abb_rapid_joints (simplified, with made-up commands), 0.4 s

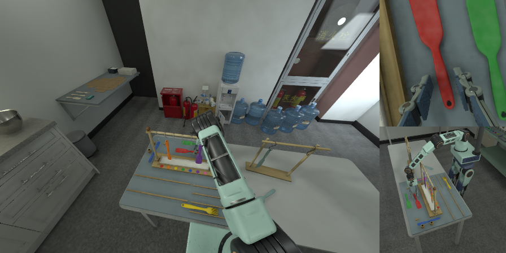R joints -28 76 -25 68 57 49 66, 612 212 786, -2 26 -97, 100 6 0, 37. Torso joints 455. Base. Camera 2 149 1598, 73 13 -67, 17 -98 0
MoveAbsJ [-27.6,75.8,-25.4,67.9,56.6,48.8,65.5], v10, fine, tool0;
g_MoveTo 36.6;
Set_torso [455.1];
Set_base [0.0,0.0,0.0];

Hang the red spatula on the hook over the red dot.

MoveAbsJ [-27.6,75.9,-25.4,67.7,56.5,48.8,65.2], v10, fine, tool0;
g_MoveTo 26.7;
Set_base [-0.1,0.1,0.0];
